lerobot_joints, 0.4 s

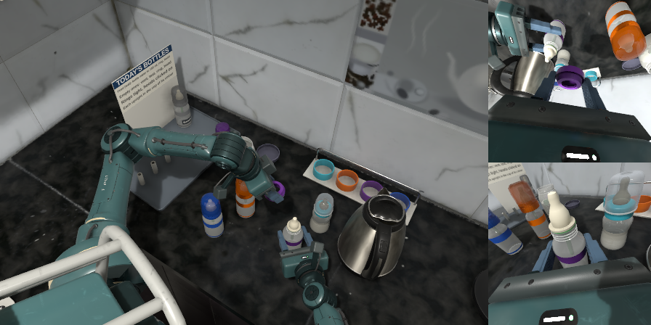R joints 76 7 -100 79 133 -2 125, 501 217 69, 25 93 -26, 97 -26 0, 54. L joints 96 68 -73 119 82 -86 43, 471 277 219, 50 -7 -87, 14 99 0, 51. Torso joints 355. Base. Camera 167 -205 998, 27 58 -77, 89 -45 -2
{"right_j1.pos": 76.1, "right_j2.pos": 7.4, "right_j3.pos": -100.4, "right_j4.pos": 78.5, "right_j5.pos": 133.4, "right_j6.pos": -1.6, "right_j7.pos": 124.8, "right_grip.pos": 49, "left_j1.pos": 96.2, "left_j2.pos": 67.7, "left_j3.pos": -73.5, "left_j4.pos": 118.8, "left_j5.pos": 82.4, "left_j6.pos": -86.3, "left_j7.pos": 42.7, "left_grip.pos": 46, "t1.pos": 355.4, "forward.pos": 0.0, "left.pos": 0.0, "turn_left.pos": 0.0}

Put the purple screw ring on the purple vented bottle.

{"right_j1.pos": 76.3, "right_j2.pos": 7.4, "right_j3.pos": -100.5, "right_j4.pos": 78.6, "right_j5.pos": 133.5, "right_j6.pos": -1.5, "right_j7.pos": 124.9, "right_grip.pos": 42, "left_j1.pos": 90.8, "left_j2.pos": 58.9, "left_j3.pos": -76.2, "left_j4.pos": 116.2, "left_j5.pos": 77.3, "left_j6.pos": -80.0, "left_j7.pos": 41.5, "left_grip.pos": 39, "t1.pos": 354.6, "forward.pos": 0.0, "left.pos": 0.0, "turn_left.pos": 0.0}
